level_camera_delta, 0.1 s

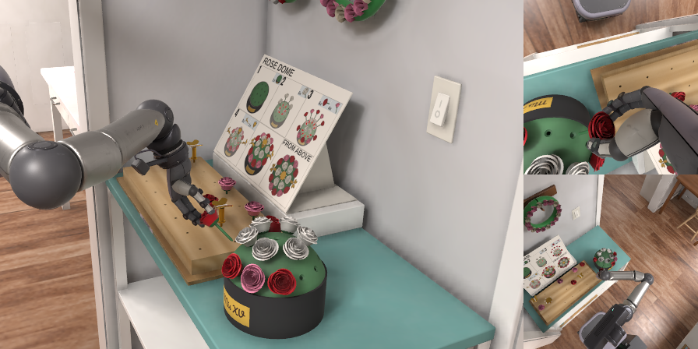R -90 509 1008, 73 58 -36, -31 75 58, 35, tips 13 13 104, 20 61 105, 5 62 105, -9 36 47. Base. Camera 1503, 1 39 92, 100 -3 0

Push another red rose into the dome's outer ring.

R503503498499500500485t500512498i499495499m500494498r500500500 B500500500
